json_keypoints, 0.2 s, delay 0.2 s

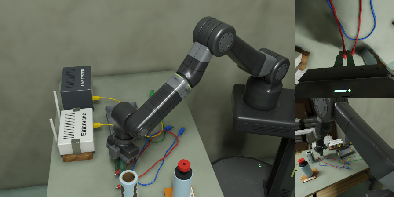R 577 471 48, 11 15 -98, -83 56 0, 12. Base. Camera 345 1195 939, 14 -78 -61, -98 -18 0
{"arm": {"points": [564.0, 452.6, 165.9, 589.8, 462.1, 48.0, 563.7, 479.8, 48.0]}, "base": [0.0, 0.0, 0.000]}

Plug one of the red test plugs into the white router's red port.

{"arm": {"points": [594.6, 397.3, 202.1, 618.5, 403.9, 84.2, 605.6, 419.2, 84.2]}}
